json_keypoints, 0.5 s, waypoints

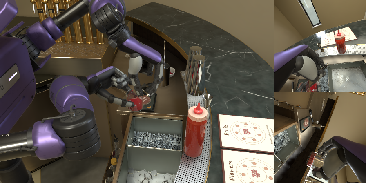R 590 290 1149, 93 -10 -36, 10 99 1, 74, tips 26 29 218, 42 129 220, 11 129 219, -18 75 98, -39 73 89. L 669 164 1283, -3 -16 -99, -91 -40 9, 9, tips 27 -63 218, 42 -98 219, 12 -98 218, -17 -75 98, -39 -74 89. Camera 790 -718 1926, -14 80 -59, 99 15 -3
{"right": {"points": [478.8, 301.2, 1191.7, 585.4, 243.1, 1148.6, 595.2, 336.4, 1149.2], "thumb": [26.4, 29.0, 217.7], "index": [42.0, 129.2, 219.5], "middle": [10.8, 128.9, 219.0], "ring": [-17.9, 74.9, 98.1], "little": [-38.7, 73.1, 89.2]}, "left": {"points": [672.5, 183.5, 1401.0, 655.5, 158.4, 1284.0, 682.2, 170.0, 1281.3], "thumb": [26.8, -62.5, 217.8], "index": [42.1, -97.9, 219.3], "middle": [11.6, -98.0, 218.3], "ring": [-17.4, -74.9, 98.1], "little": [-38.5, -73.7, 89.3]}}

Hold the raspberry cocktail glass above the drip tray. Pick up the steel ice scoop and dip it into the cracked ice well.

{"right": {"points": [504.8, 250.8, 1198.5, 612.2, 200.2, 1155.3, 620.4, 278.8, 1155.8], "thumb": [28.2, 60.2, 212.6], "index": [40.4, 114.3, 216.5], "middle": [10.7, 115.0, 214.8], "ring": [-18.4, 75.5, 97.7], "little": [-37.6, 72.4, 89.8]}, "left": {"points": [714.3, 269.6, 1337.8, 701.2, 272.3, 1218.1, 721.6, 269.8, 1217.6], "thumb": [27.8, -88.7, 208.8], "index": [39.5, -86.0, 215.1], "middle": [10.0, -81.3, 209.7], "ring": [-18.1, -75.0, 98.2], "little": [-37.8, -73.7, 89.5]}}
